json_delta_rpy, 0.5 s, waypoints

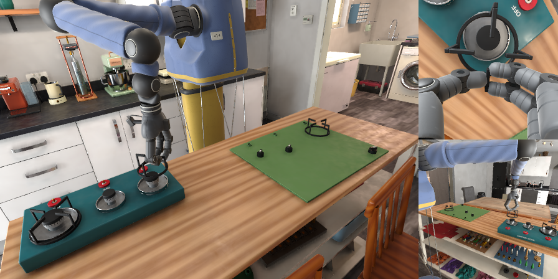R 624 -638 172, -8 2 -100, -70 71 7, 0, tips 0 -12 158, 15 10 160, -15 9 160. Base. Camera 1282 -838 584, -76 46 -47, 55 83 -7

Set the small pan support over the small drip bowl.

{"arm": {"position": {"x": -9.7, "y": -141.0, "z": -22.4}, "rotation": {"roll": -0.4, "pitch": 0.1, "yaw": 0.5}, "thumb": {"thumb_x": 0.0, "thumb_y": 12.1, "thumb_z": -7.1}, "index": {"index_x": 0.0, "index_y": -11.3, "index_z": -6.6}, "middle": {"middle_x": 0.0, "middle_y": -11.6, "middle_z": -6.1}}}
